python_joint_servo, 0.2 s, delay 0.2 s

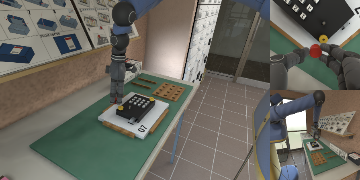R joints 111 28 -123 114 -58 5 44, 696 -89 106, 4 6 -100, -63 77 2, 22, tips 0 -24 176, 15 21 178, -15 20 178. Torso joints 715. Base. Camera 289 493 522, 41 -79 -46, -87 -49 6
arm.servo_j([1.930, 0.485, -2.152, 1.990, -1.013, 0.091, 0.763])
arm.gripper.move(0.022)
arm.move_thumb(0.000, -0.024, 0.176)
arm.move_index(0.015, 0.021, 0.178)
arm.move_middle(-0.015, 0.020, 0.178)
torso.move(0.715)
base.move(0.000, 0.000, 0.000)

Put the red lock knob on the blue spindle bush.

arm.servo_j([1.969, 0.549, -2.174, 2.111, -1.005, 0.089, 0.498])
arm.gripper.move(0.007)
arm.move_thumb(0.000, -0.017, 0.174)
arm.move_index(0.015, 0.016, 0.176)
arm.move_middle(-0.015, 0.015, 0.176)
